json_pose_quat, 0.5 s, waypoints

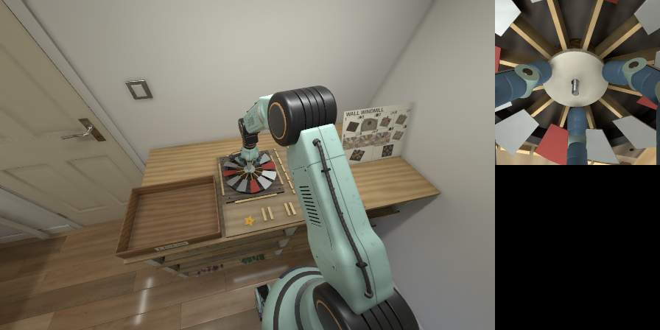R 565 73 910, -1 -1 -100, 97 -26 -1, 47, tips 0 -32 146, 27 16 146, -28 15 146. Base. Head -12 50. Camera 44 194 1561, 63 -13 -77, -21 -98 0
{"arm": {"position": [0.565, 0.073, 0.910], "rotation": [0.000, -0.792, -0.610, 0.008], "gripper": 0.047, "thumb": [0.000, -0.032, 0.146], "index": [0.027, 0.016, 0.146], "middle": [-0.028, 0.015, 0.146]}, "base": [0.000, 0.000, 0.000], "head": [-0.209, 0.873]}

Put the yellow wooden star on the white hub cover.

{"arm": {"position": [0.565, 0.073, 0.921], "gripper": 0.051, "thumb": [0.000, -0.033, 0.146], "index": [0.029, 0.017, 0.147], "middle": [-0.029, 0.016, 0.146]}}
